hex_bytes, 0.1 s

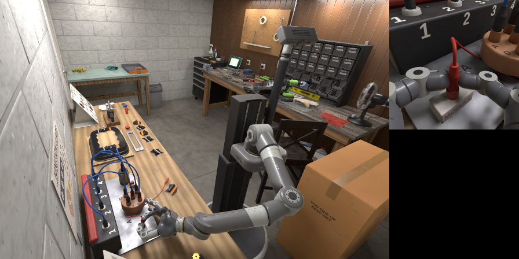R -193 804 568, -95 24 19, 20 1 98, 7, tips 0 -17 156, 30 98 175, 0 13 159, -30 99 174. Base. Camera 867, 3 49 87, 100 -5 0

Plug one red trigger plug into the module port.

83E7FF7F1800800800FFF8007BF81A80080F7F08008678348008167F2800800800
